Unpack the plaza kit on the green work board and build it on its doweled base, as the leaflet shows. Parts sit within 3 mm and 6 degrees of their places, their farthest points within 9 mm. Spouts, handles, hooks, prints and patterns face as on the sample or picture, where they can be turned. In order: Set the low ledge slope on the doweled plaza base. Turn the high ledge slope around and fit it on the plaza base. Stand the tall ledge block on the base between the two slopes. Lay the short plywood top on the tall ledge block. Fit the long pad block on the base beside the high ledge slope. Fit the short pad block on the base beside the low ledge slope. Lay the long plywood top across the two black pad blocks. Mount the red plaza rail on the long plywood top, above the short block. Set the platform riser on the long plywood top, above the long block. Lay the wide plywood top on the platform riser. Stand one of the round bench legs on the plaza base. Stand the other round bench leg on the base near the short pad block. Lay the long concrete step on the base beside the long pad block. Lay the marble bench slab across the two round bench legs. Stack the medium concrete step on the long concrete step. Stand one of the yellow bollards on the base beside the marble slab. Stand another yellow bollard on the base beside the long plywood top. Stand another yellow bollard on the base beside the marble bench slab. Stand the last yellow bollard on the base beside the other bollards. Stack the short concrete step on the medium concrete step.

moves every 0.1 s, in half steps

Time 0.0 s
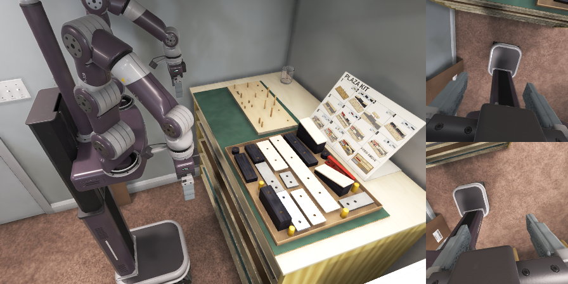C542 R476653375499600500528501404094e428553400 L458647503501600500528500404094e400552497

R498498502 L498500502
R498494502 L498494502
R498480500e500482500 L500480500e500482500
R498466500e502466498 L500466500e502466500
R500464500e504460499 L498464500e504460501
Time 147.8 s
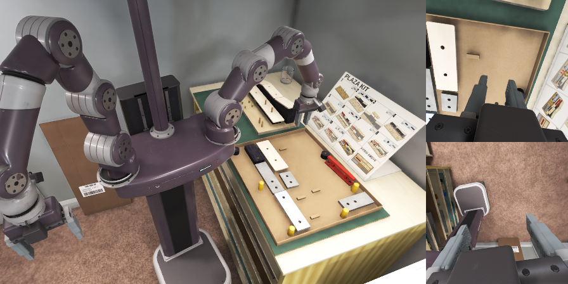C542 R405646326500600501412501453094e419546378 L601690495501600501596499527033e560583468

L530514458
L542522441498496500500
L554528428498494500500
L560528423500494500500
L563530420500494498500
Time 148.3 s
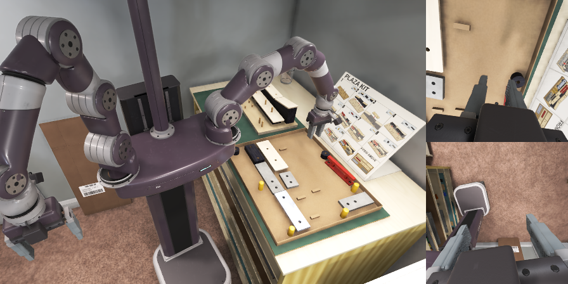C542 R405646326500600501412501453094e419546378 L615697478500600501595500531032e568589460

L561530417500494498500
L561530417500494498500
L563530420500494498500
L563532420498494498500
L563532420498494498500
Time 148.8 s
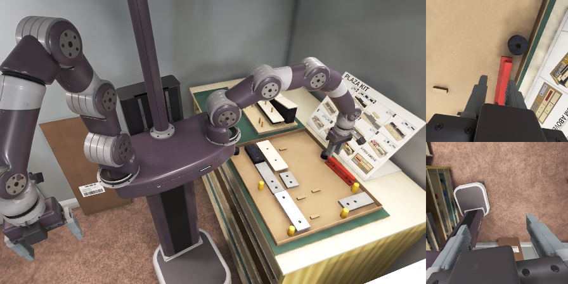C542 R405646325500600501412501453094e419546378 L630705458500600501593499536032e578602448

L556528425498494500500
L549524436500494498500
L534516454
L520508470
L510502487
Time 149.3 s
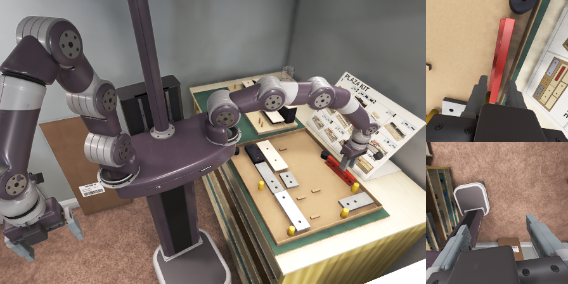C542 R405646325500600501412501453094e419546378 L641711443501600501592499540032e583614439

L503500496498500500500
L498498502
hold
hold
L498508500
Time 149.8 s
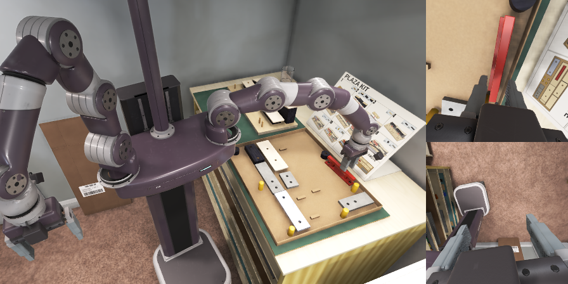C542 R405646325500600501412500453094e419546378 L642711443501600500592499540032e584615439

L496518501
L496526501500500498500
L498524502
L498518500
L498508500
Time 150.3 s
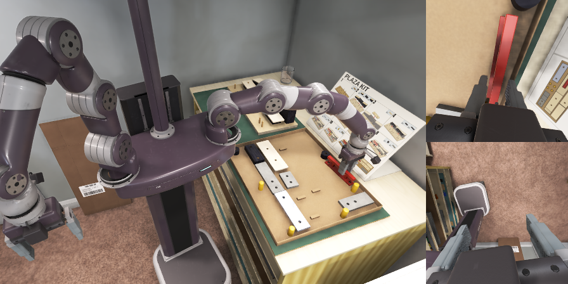C542 R405646325500600501412500453094e419546378 L642718443501600500592499540032e584620439

hold
hold
L498498500
L498498500500500500467
hold
hold
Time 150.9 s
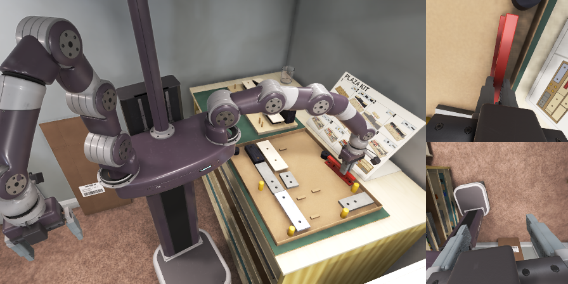C542 R405646325500600501412500453094e419546378 L642718443501600500592499540013e584621439

hold
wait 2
L498488502
L496474501
L496450499
L492432499
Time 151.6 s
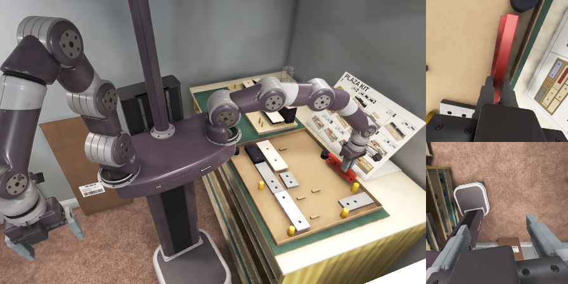C542 R405646325500600501412500453094e419546378 L641712443501600500592499540014e584616439

L490418499
L488414500
L490412501
L490414501
L492418499
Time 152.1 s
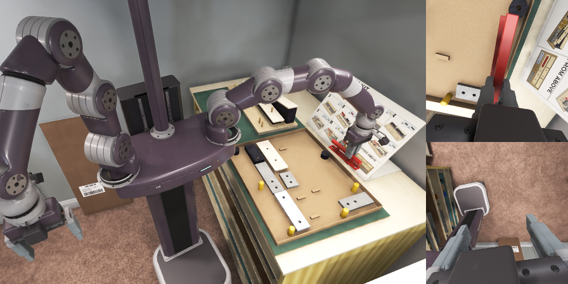C542 R405646325500600501412500453094e419546378 L639691443501600500592499540014e579598439

L492424499
L492442499
L494462501
L496480501
hold
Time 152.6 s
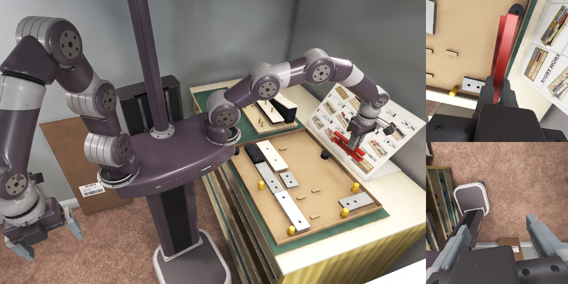C542 R405646325500600501412500453094e419546378 L638680443501600500592499540014e576590438

hold
L496496499
hold
B496501500
B488502500
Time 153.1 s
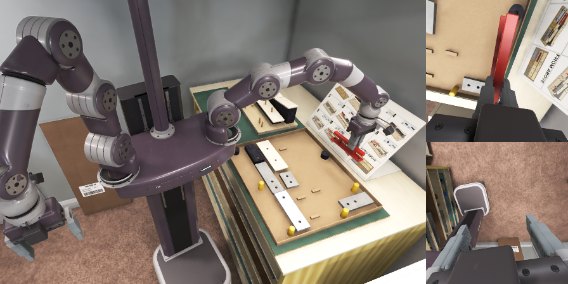C542 R405646326500600501412501453094e419546378 L638681443501600500592499540014e576590439

B478504500
B470506500
B462507500
B454508500
B447509499
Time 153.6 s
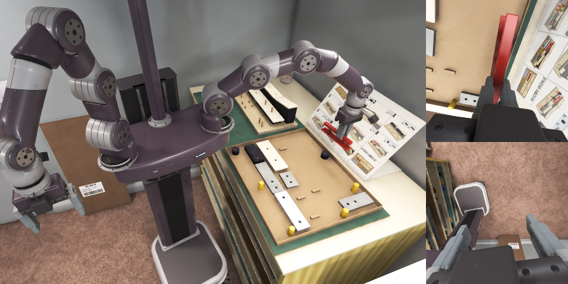C542 R399646345500600501412500453094e414546395 L632681463501600500592499540014e571590456

B442511499
B437512500
B433512500
B431512500
B430513500
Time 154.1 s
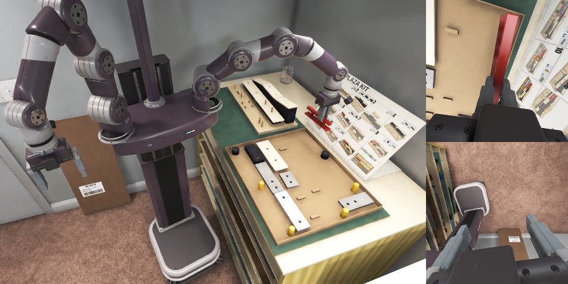C542 R388646378500600501412500453094e403546427 L621681496501600500592499540014e560590487

B429513500
B430513499
B432512499
B435512500
B440511500
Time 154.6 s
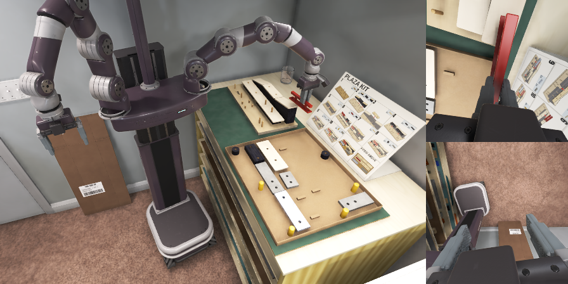C542 R376646414500600501412500453094e392546462 L610681530501600500592499540014e549590522

B445510500
B451509500
L499496494502500500500 B458508500
B466506499
B475504499
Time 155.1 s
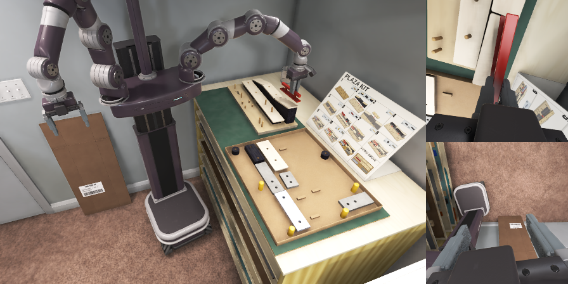C542 R369645436500600501412500453094e384546486 L603680552501600500592499539014e542590546

B483503500
B492502500
hold
hold
hold
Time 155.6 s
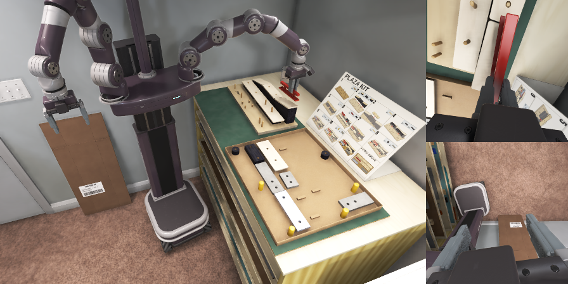C542 R369646438500600501412500453094e383546490 L602681554501600500592499539014e540590550

hold
hold
L488496513
L481500524
L468502542500502500500
